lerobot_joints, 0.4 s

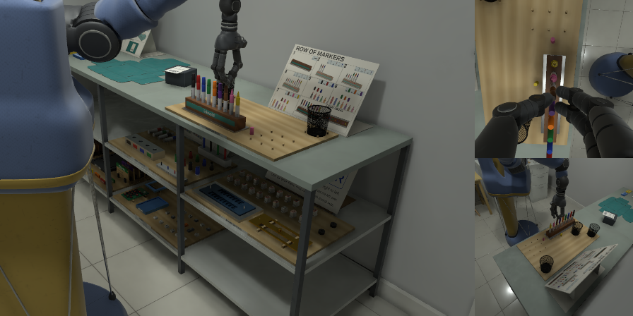R joints 19 125 -29 130 -63 21 -6, 397 -638 996, 0 0 -100, -59 81 0, 3, tips 0 -13 177, 15 12 178, -15 12 178. Torso joints 610. Base. Camera -1261 -479 1462, 90 -11 -43, -11 -99 4
{"j1.pos": 18.6, "j2.pos": 125.5, "j3.pos": -29.3, "j4.pos": 130.1, "j5.pos": -63.0, "j6.pos": 20.6, "j7.pos": -5.8, "grip.pos": 2, "thumb_x.pos": 0.0, "thumb_y.pos": -12.8, "thumb_z.pos": 176.7, "index_x.pos": 15.2, "index_y.pos": 12.4, "index_z.pos": 178.2, "middle_x.pos": -15.2, "middle_y.pos": 12.1, "middle_z.pos": 178.1, "t1.pos": 610.4, "forward.pos": 0.0, "left.pos": 0.0, "turn_left.pos": 0.0}

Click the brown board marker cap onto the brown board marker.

{"j1.pos": 18.4, "j2.pos": 125.2, "j3.pos": -29.4, "j4.pos": 130.2, "j5.pos": -63.0, "j6.pos": 20.2, "j7.pos": -5.7, "grip.pos": 0, "thumb_x.pos": 0.0, "thumb_y.pos": 1.0, "thumb_z.pos": 171.8, "index_x.pos": 15.2, "index_y.pos": 1.3, "index_z.pos": 174.8, "middle_x.pos": -15.2, "middle_y.pos": 1.0, "middle_z.pos": 174.7, "t1.pos": 610.4, "forward.pos": 0.0, "left.pos": 0.0, "turn_left.pos": 0.0}
